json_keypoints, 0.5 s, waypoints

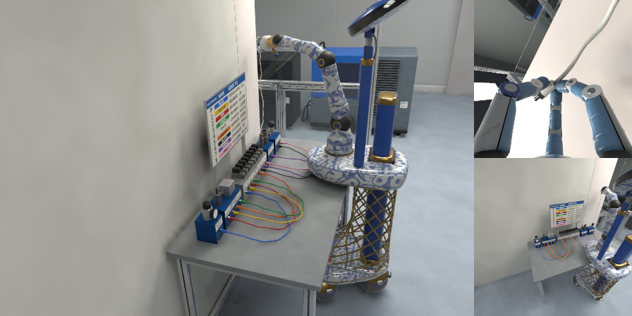R 613 -333 1472, 68 -69 -23, 71 71 -1, 8, tips 0 -15 146, 8 9 144, -4 8 142. Base. Camera -177 1983 1928, 36 -82 -45, -93 -36 -7
{"arm": {"points": [531.2, -249.9, 1500.3, 603.3, -342.8, 1472.7, 623.2, -323.0, 1472.3], "thumb": [0.0, -15.5, 146.0], "index": [7.7, 8.8, 144.4], "middle": [-3.9, 8.1, 141.7]}, "base": [0.0, 0.0, 0.000]}

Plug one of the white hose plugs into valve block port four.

{"arm": {"points": [531.3, -252.8, 1515.2, 607.5, -343.9, 1493.0, 627.1, -322.9, 1492.7], "thumb": [0.0, 7.8, 132.8], "index": [-14.4, -8.2, 126.3], "middle": [11.2, -5.9, 128.6]}}
